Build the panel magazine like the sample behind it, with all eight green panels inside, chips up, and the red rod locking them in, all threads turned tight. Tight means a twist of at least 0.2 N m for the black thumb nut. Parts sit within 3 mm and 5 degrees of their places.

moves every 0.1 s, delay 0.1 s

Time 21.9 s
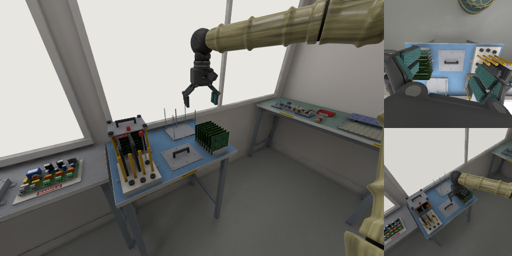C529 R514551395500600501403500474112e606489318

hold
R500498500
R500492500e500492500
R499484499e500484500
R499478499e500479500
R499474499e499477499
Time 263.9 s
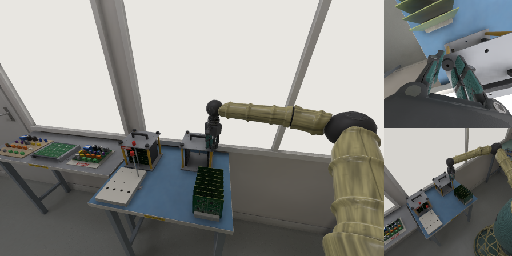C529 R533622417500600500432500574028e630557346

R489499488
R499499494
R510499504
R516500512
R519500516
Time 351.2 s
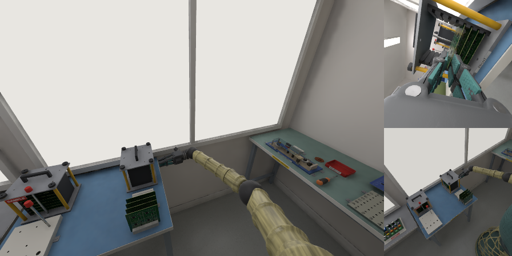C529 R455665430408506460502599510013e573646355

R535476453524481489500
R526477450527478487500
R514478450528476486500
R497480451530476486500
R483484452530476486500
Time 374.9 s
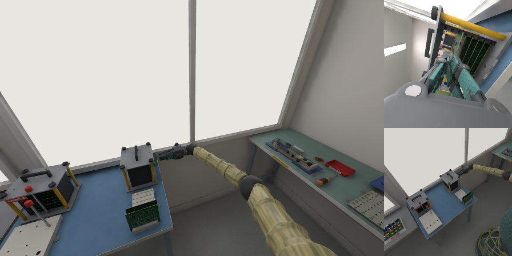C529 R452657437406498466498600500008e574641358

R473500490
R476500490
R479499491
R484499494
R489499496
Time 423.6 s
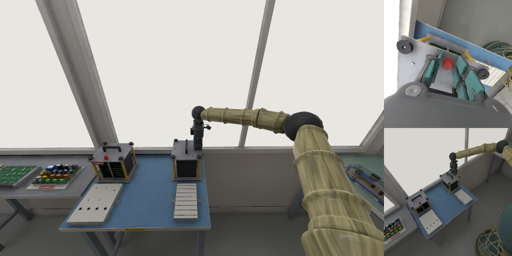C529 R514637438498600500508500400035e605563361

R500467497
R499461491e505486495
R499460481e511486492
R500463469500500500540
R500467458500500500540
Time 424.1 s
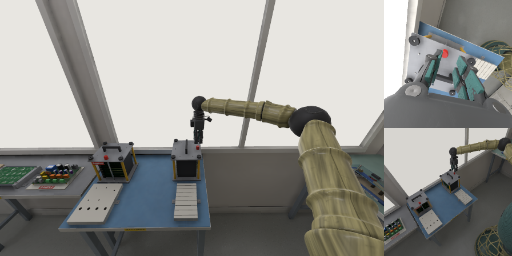C529 R514620434498600500508500400035e608556359

R500470451499500499540
R500471448499500499540
R499473451499500500539e519489486
R500476456e516492488
R500481465e512492490
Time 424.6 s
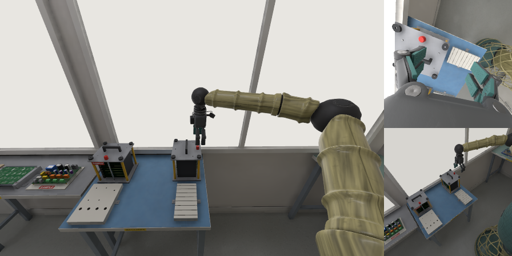C529 R514604410499600501508501400106e620548351

R499487476e508494493
R499493486e503497497
hold
R500500499
hold
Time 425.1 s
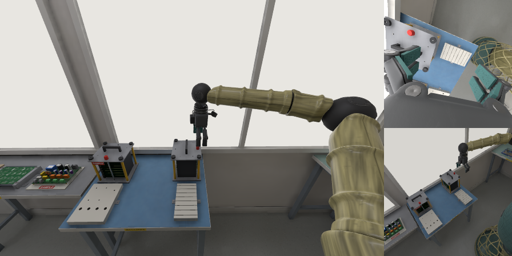C529 R514598398499600500508500400112e624545347

hold
hold
hold
hold
hold
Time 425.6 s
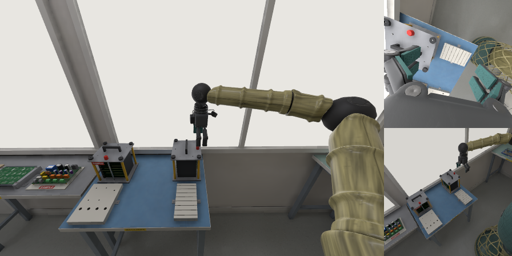C529 R514598399499600500508500400112e623545347

hold
hold
hold
hold
hold
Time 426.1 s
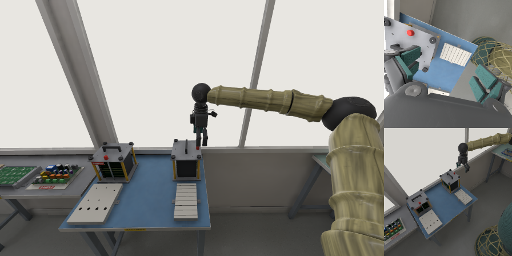C529 R514598398499600500508500400112e623545347

done
